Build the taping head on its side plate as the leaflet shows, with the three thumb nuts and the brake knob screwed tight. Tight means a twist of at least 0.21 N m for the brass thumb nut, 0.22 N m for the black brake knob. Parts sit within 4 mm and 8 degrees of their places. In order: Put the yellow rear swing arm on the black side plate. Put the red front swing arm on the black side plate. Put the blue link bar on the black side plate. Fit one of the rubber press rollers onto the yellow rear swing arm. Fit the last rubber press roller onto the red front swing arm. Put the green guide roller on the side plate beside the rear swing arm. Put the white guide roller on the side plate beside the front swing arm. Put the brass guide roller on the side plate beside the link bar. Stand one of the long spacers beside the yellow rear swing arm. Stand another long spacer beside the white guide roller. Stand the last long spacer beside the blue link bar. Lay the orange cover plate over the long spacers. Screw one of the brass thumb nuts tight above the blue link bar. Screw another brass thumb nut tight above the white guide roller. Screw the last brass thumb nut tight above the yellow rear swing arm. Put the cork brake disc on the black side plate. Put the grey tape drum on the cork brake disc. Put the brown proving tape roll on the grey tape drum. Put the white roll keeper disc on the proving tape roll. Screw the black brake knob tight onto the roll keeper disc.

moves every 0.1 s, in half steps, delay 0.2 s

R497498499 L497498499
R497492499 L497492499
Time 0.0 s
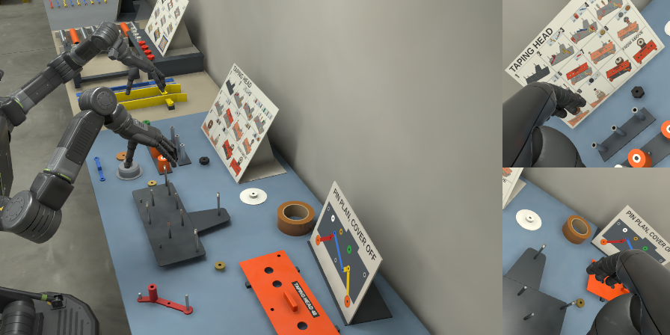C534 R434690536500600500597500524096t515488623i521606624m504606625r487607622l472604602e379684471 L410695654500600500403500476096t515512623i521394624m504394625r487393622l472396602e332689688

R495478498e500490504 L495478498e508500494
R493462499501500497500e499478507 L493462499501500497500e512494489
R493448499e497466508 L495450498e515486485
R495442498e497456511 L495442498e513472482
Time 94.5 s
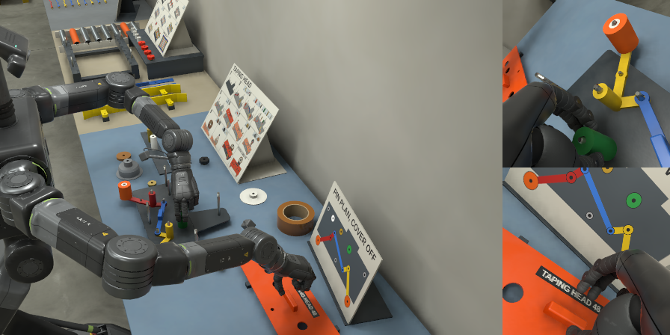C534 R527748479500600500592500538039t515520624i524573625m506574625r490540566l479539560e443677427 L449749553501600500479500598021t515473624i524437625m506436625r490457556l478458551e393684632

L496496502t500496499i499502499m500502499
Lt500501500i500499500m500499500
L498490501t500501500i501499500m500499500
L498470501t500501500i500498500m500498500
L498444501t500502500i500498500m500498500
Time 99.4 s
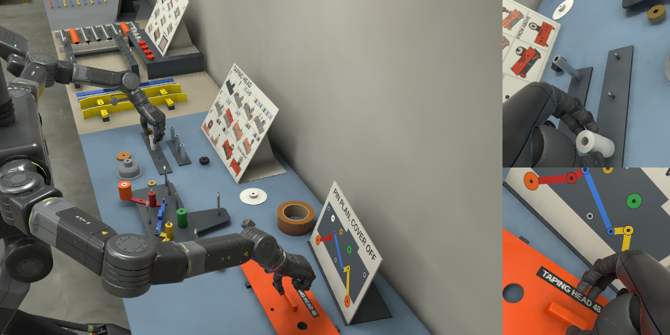C534 R527748479500600500592500538039t515520624i524573625m506573625r490540566l479539560e443677427 L408753670500600500416500554018t515472625i524439626m506440627r490459566l479461560e323679659

Lt502482494i499508497m499509495
Lr500500497l501499497
Lt501482495i498510497m500510496r500500497l501500498
Lt501486496i498509497m500508497l500500498
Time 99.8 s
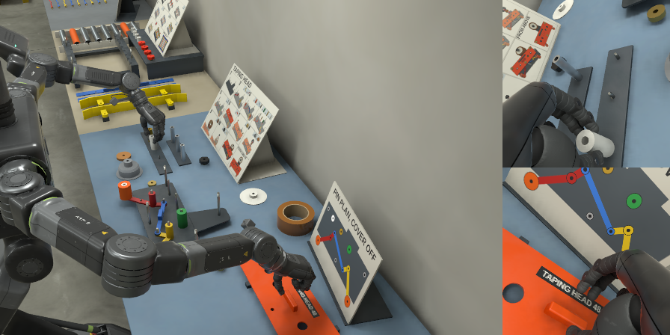C534 R527748479500600500592500538039t515520624i524573625m506573625r490540566l479539560e443677427 L408753670500600500416500554015t515470624i524439626m506441625r490459564l479461557e323679659

Lt500488497i499508498m500507498r500500497l500500498
Li499507498l500500498
L499498498m500507497r500500497l500499498
L500498496l500499498
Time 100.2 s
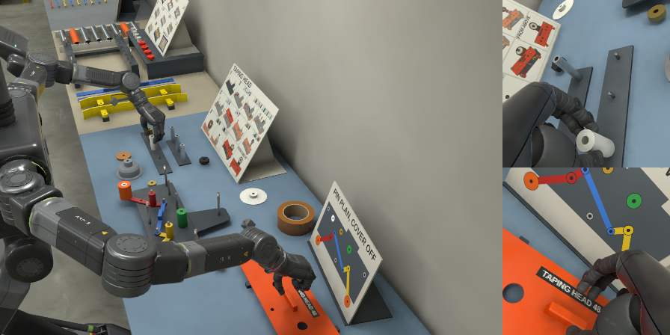C534 R527748479500600500592500538039t515520624i524573625m506573625r490540566l479539560e443677427 L408753671500600500416500554015t515470624i524439625m506441626r491460561l479460555e323679659

hold
Lr499499499l500499499
hold
Lt501486496l500499499
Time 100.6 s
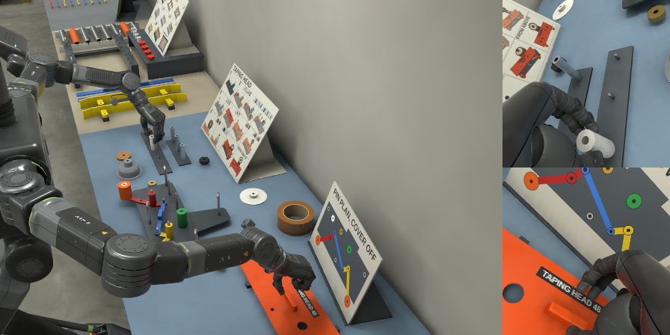C534 R527748479500600500592500538039t515520624i524573625m506573625r490540566l479539560e443677427 L408753670500600500416500554015t515471624i524439626m506441626r491460558l479459552e323679659

L499494498i499508498r500499499
L499480498t501485496m499508497
L498462501r500499499
L498440501i498508497r500498499
L499422498500502500500
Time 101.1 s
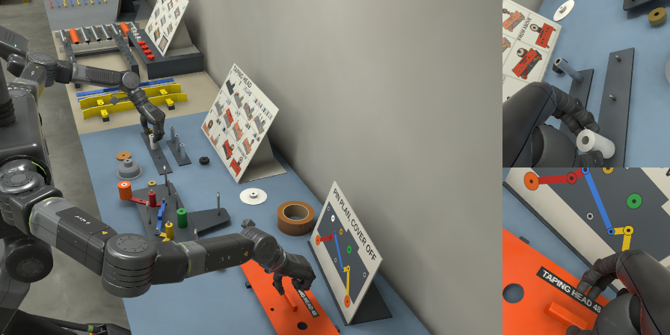C534 R527748479500600500592500538039t515520624i524573625m506573625r490540566l479539560e443677427 L408751670500600500416500554015t515471624i524440626m506442626r490458556l478458551e322679659

L501402493500512500500t501487496i498507497m500506497
L503392485500524500500
L513396455500538500500t501486496m500507497
L525414419498550501500t502484496i499508498e539482507
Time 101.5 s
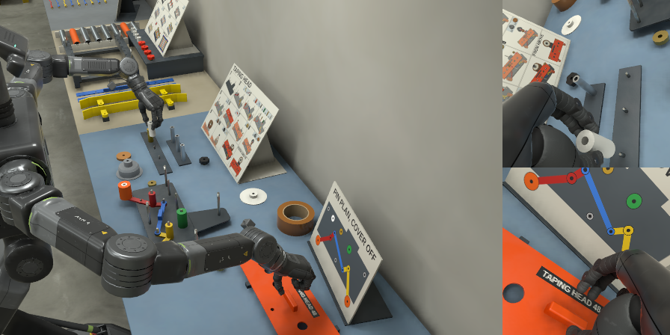C534 R527748479500600500592500538039t515520624i524573625m506573625r490540566l479539560e443677427 L408735670500600500419500558015t515471624i523440625m506442626r490457556l478458551e320676658

L536446387498558501500t502482495i499509497m500508496e555484505
L538478374501558502500m500509496e561488504
L541494366500558500500e573492502
L541498366500558500500
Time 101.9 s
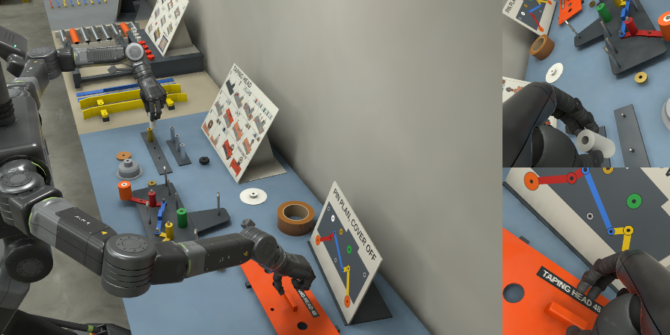C534 R527748479500600500592500538039t515520624i524573625m506573625r490540566l479539560e443677427 L414721653500600500443500582015t516471624i524440626m506442626r490457556l478458551e326673659

L540498369498558501500
L540498369498558501500
L540498373498554501500
L536498380499552498500e605498472
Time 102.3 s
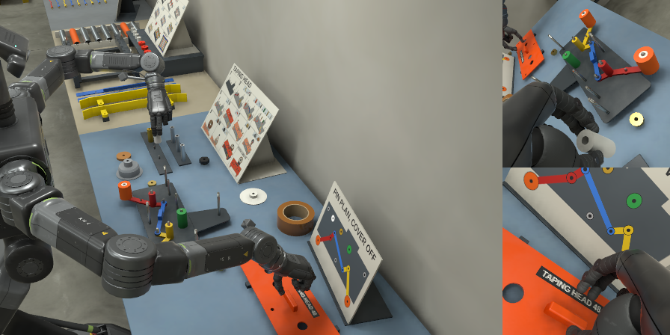C534 R527748479500600500592500538039t515520624i524573625m506573625r490540566l479539560e443677427 L422721627500600500480500598015t516471624i524440625m507442626r490457556l478458551e342672659

L532498389499548498500e598494467
L528500402499542498500e592498464
L523506418500534500500e580504463
L518516434500528500500e564508467
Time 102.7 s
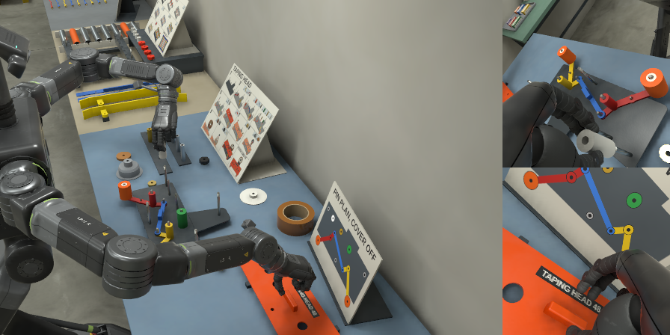C534 R527748479500600500592500538039t515520624i524573625m506573625r490540566l479539560e443677427 L430721603500600500514500599015t516471624i524440625m507442626r490457556l478458551e363672654

L510524459e536510479
L503536480e517516489
L500532496e505516497
L497522499e502512499
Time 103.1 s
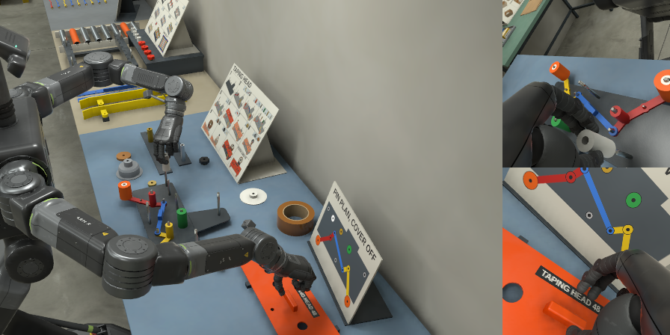C534 R527748479500600500592500538039t515520624i524573625m506574625r490540566l479539560e443677427 L433725592500600501530500595015t516471624i524440625m507442626r490457556l478458551e375673648

L498510501e502506499
hold
hold
L496500502
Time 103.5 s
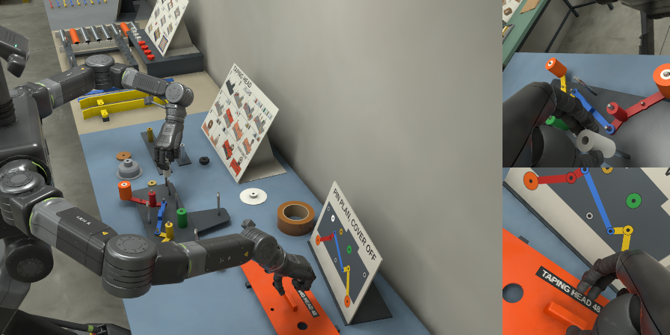C534 R527748479500600500592500538039t515520624i524573625m506573625r490540566l479539560e443676427 L434729591500600500530500596015t516471624i524440625m507442626r490457556l478458551e376675647

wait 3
L496498502
hold
hold
L496498502
hold
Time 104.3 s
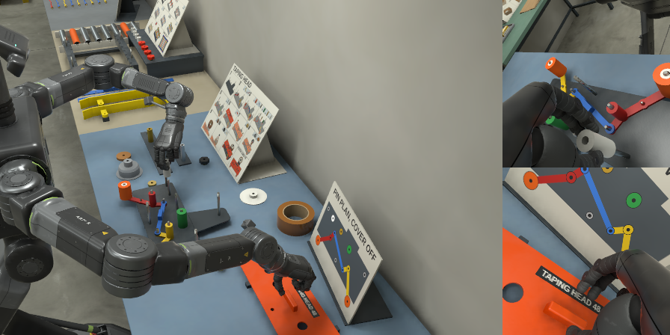C534 R527748479500600500592500538039t515520624i524573625m506573625r490540566l479539560e443676427 L434729591500600500530500596015t516471624i524440625m507442626r490457556l478458551e376675647

hold
L498500501
L500504500503500501500
L501508497
L499510498503500501500
L497512499502500499500
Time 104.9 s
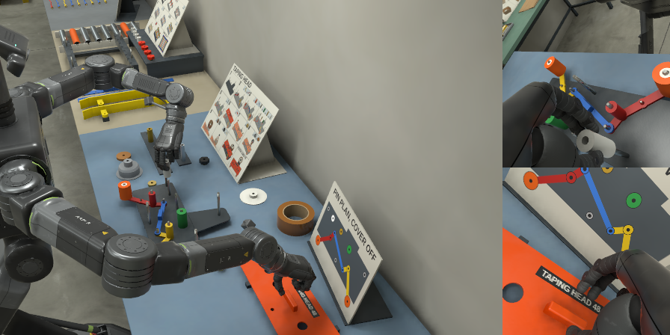C534 R527748479500600500592500538039t515520624i524573625m506574625r490540566l479539560e443676427 L434730591499600501530499596015t516471624i524440625m507442626r490457556l478458551e376676647

L498512501
L496510502
L498508501
L497506499
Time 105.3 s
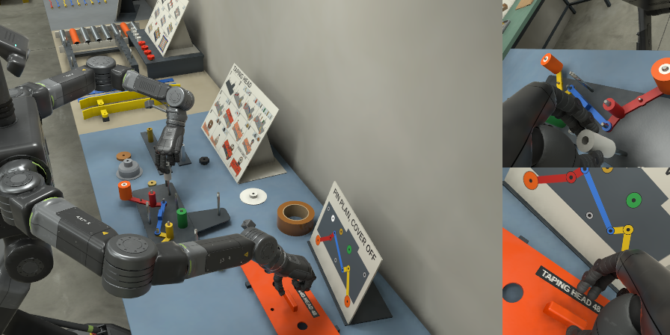C534 R527748479500600500592500538039t515520624i524573625m506573625r490540566l479539560e443676427 L434732591500600502530498595015t516471624i524440625m507442626r490457556l478458551e377676647

L497504499
L496504502
L496506502
hold
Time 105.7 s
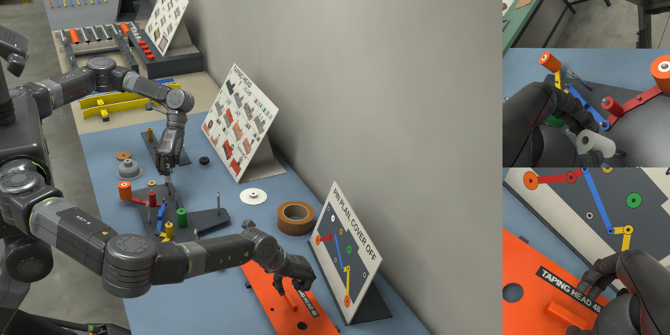C534 R527748479500600500592500538039t515520624i524573625m506573625r490540566l479539560e443676427 L434734591500600502530498595015t516471624i524440625m507442626r490457556l478458551e377677647

hold
L498498501
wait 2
Re498510496 L496516502
L496534502
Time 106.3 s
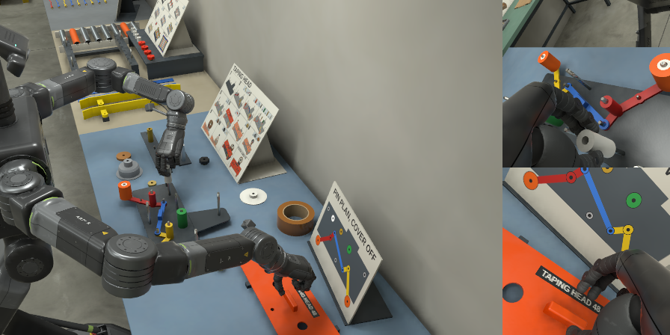C534 R527748479500600500592500538039t515520624i524573625m506573625r490540566l479539560e443676427 L434735591500600502530498595015t516471624i524440625m507442626r490457556l478458551e377678646

L496550502
L498548501
L498544501
L498530501
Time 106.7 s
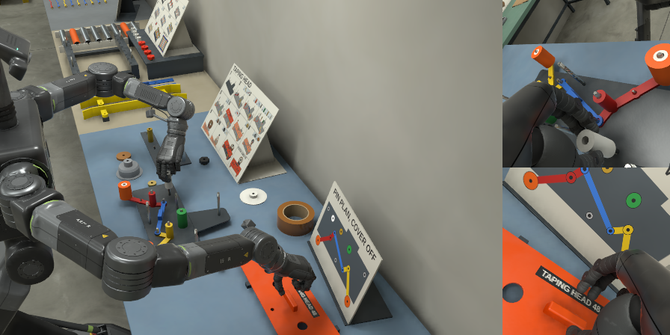C534 R527748479500600500592500538039t515520624i524573625m506574625r490540566l479539560e443678426 L434742591500600502530498595015t516471624i524440625m507442626r490457556l478458551e377682646

L498518501
L496514500
hold
hold
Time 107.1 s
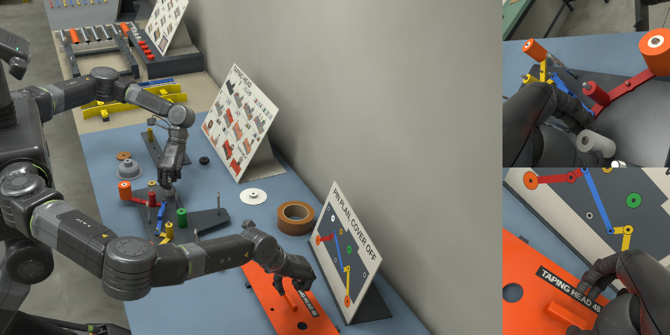C534 R527748479500600500592500538039t515520624i524573625m506573625r490540566l479539560e443678426 L434748591500600502530498595015t516471624i524440625m507442626r490457556l478458551e377686646

L498498501
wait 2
Lt501491498i499505499m499504498
L498496501t499500500i500501500m500501500
Lt500501500i500499500m500499500
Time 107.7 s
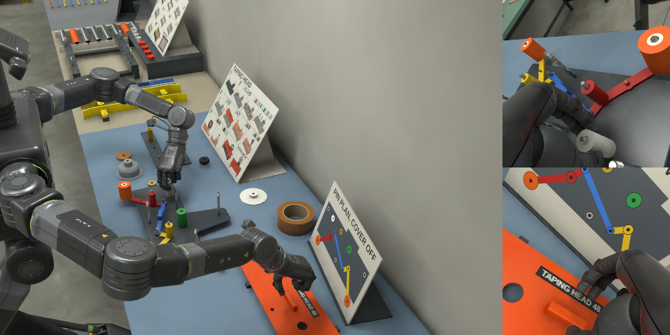C534 R527748479500600500592500538039t515520624i524573625m506573625r490540566l479539560e443678426 L434749591500600502530498595015t516471624i524440625m507442626r490457556l478458551e377686646

L498492501t500501500i500498500m500498500
L496470502t500501500i500498500m500498500e501482502
L496444502t500502500i500497500m500497500e498468505
L495418507500494500500t500507499i500492499m500489499r500502504l500501503e488460511
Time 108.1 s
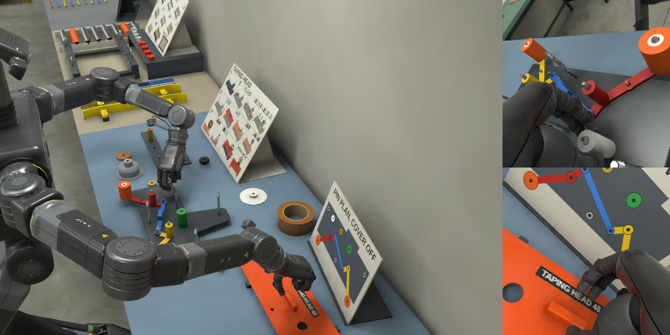C534 R527748479500600500592500538039t515520624i524573625m506573625r490540566l479539560e443678426 L434748591500600502530498595019t515473625i524438626m507440626r490457556l478458551e377686646

L491406518500486500500t500512500i500487500m500484499r500501503e473458518
L480420560500470500500i500488500m500486499r500502507l501502506e442464535
L463452603498458501500t500505500r500501504l500501503e405478547
L453478635498448501500r500500504l500500503e379492549
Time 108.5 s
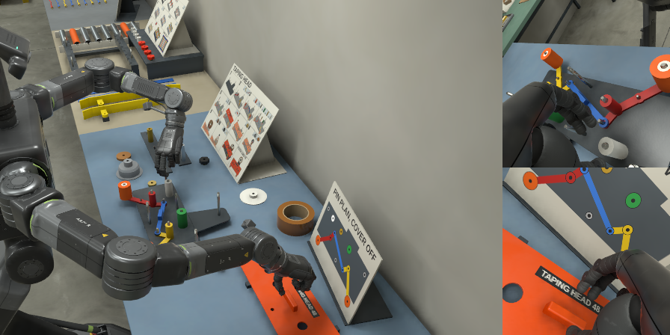C534 R527748479500600500592500538039t515520624i524573625m506573625r490540566l479539560e443677426 L433734592500600502526498597035t515479624i524430625m507430625r490458558l478459553e375679648

L450488643497448499500r500500502l500500502e376496540
L449500644500448500500r500500502e384500529
L450500643500448500500e395500519
L452498642500448500500r500501501l500500501e406500510
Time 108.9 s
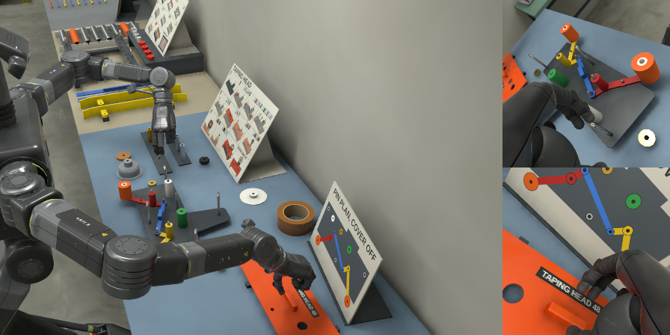C534 R527748479500600500592500538039t515520624i524573625m506573625r490540566l479539560e443677427 L424728619500600501489499599047t515484624i524423626m507422625r490459564l478460558e353676657

L452496642500448500500r500501501e419500504
L451500640500448500500r500501501e426498500
L451500640500448500500l501501501
L454500632502452499500
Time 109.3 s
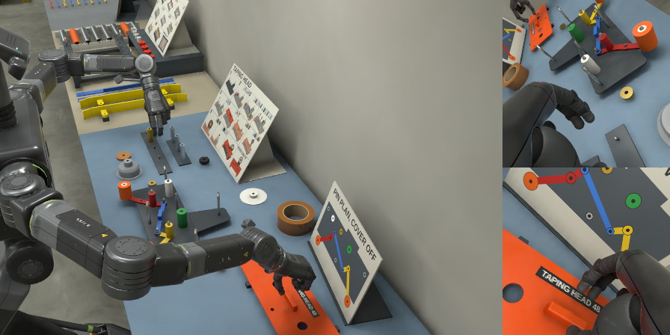C534 R527748479500600500592500538039t515520624i524573625m506574625r490540566l479539560e443678426 L415728648499600500455500589047t515484624i524422626m507422625r490460565l478460559e334676659

L457502621502454499500
L463518603502460499500
L470534585500464500500
L479548556500472500500
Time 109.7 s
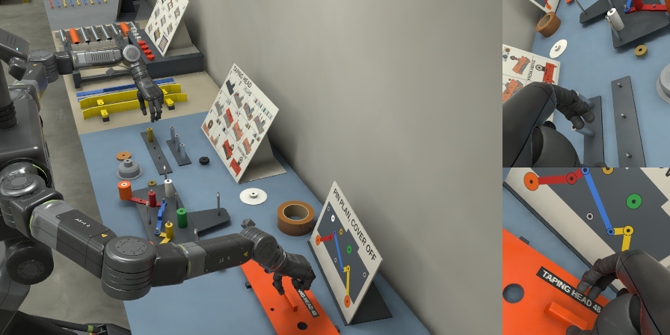C534 R527748479500600500592500538039t515520624i524573625m506573625r490540566l479539560e443678426 L406729674500600500428500569047t515484624i524422626m507422625r490460566l479461560e324676659

L488552533502478499500
L494546514502486499500
L497534506
L499518498
